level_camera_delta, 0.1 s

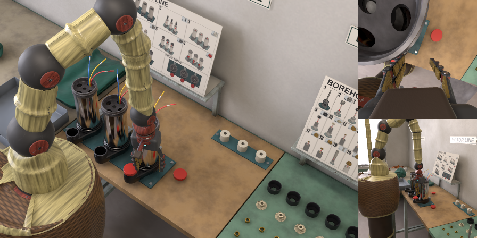R -51 1454 1118, 7 100 4, 97 -6 -25, 74. Base. Camera 1594, 3 73 68, 100 -4 0

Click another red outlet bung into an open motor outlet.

R522504503499483502500 B500500500
